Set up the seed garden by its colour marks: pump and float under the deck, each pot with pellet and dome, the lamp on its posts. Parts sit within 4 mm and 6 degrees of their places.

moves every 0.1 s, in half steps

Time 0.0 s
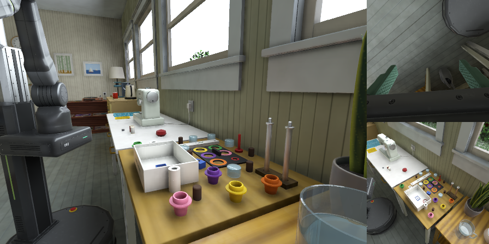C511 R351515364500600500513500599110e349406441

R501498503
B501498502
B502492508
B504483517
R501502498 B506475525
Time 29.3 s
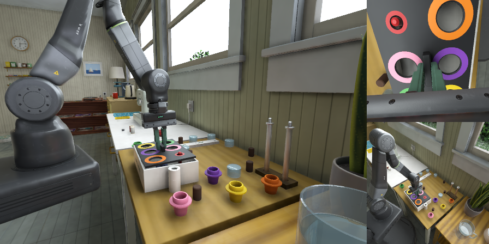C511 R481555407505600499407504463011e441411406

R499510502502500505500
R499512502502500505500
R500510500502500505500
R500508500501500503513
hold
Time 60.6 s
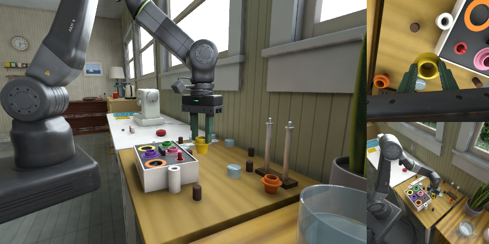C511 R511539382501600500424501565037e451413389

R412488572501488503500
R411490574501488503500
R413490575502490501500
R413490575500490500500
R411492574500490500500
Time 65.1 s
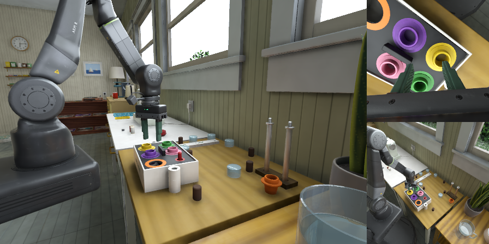C511 R473549418500600500412500548050e432408407

R596496448
R598500448
R598504448
R596506448
R596508448
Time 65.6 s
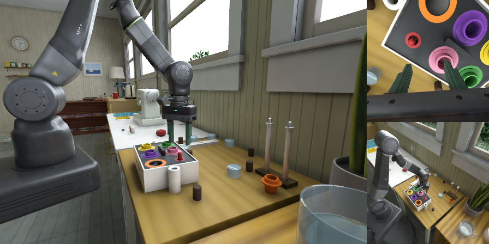C511 R500549404499600500412499548056e448414401

R596506448
R596506448
R595506449
R595506449
R595506449
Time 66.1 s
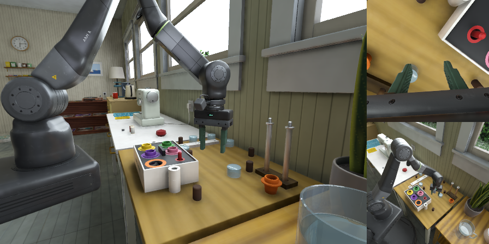C511 R526551390499600500412499548056e465423395

R595508449
R595508449
R593508448
R590510451
R577514458
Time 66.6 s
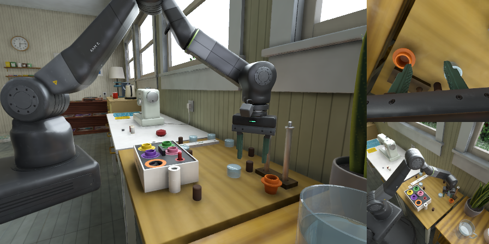C511 R552554377499600500412499548056e481438388

R561514468
R538514479
R520512488
R506506496
R500500500
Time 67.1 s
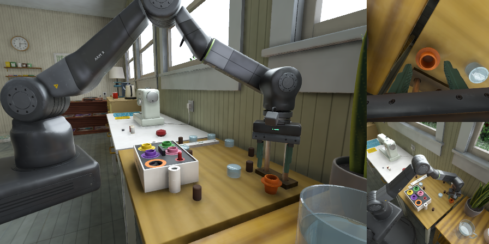C511 R562558371499600500412500548056e487446385

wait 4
R496496500
hold
hold
hold
R497510501
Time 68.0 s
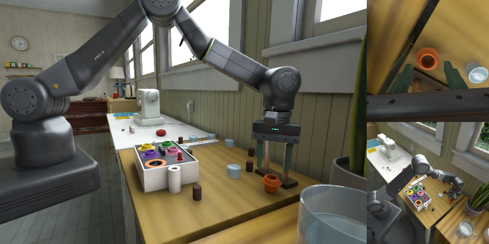C511 R562558371500600500412500548056e487446385

R497522501
R497532501
R497532501
R497526501
R498516499
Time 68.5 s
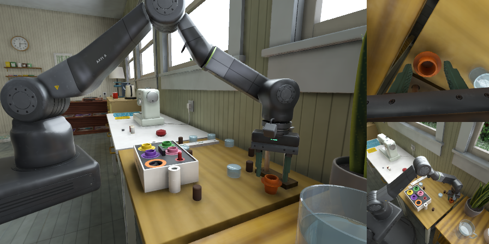C511 R562565371500600500412500548056e490450385

hold
hold
R497498501501500498478
hold
R497498501500500500500
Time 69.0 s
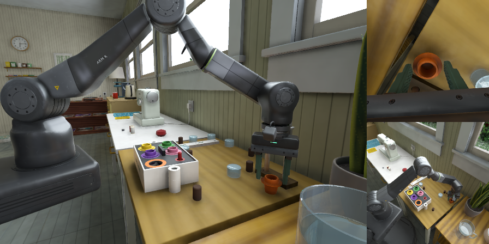C511 R562566371500600500412500548050e490450385

hold
hold
hold
R496484500500500500496
R493466501
